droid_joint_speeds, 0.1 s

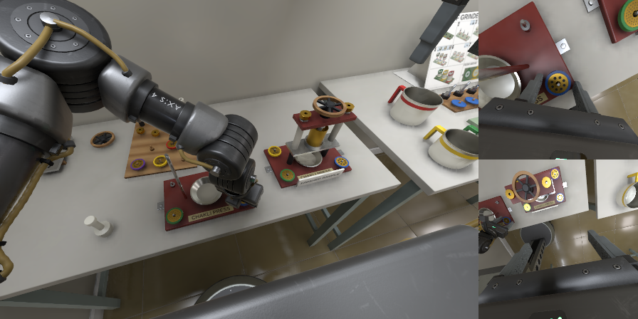R joints -1 147 19 107 -80 58 124, 358 -428 409, 0 0 -100, 0 -100 0, 110. L joints 108 -16 -113 113 -57 -9 -3, 376 -94 30, 20 -17 -97, -64 -77 0, 59. Torso joints 666. Base. Camera 124 -19 536, 61 -15 -78, -24 -97 0

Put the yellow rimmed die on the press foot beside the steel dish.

[0.00, 0.00, 0.00, 0.00, 0.00, 0.00, 0.00, 0.00, 0.22, 0.08, 0.22, 0.09, -0.09, 0.22, 0.06, 0.46, 0.000, 0.000, 0.000, 0.00]
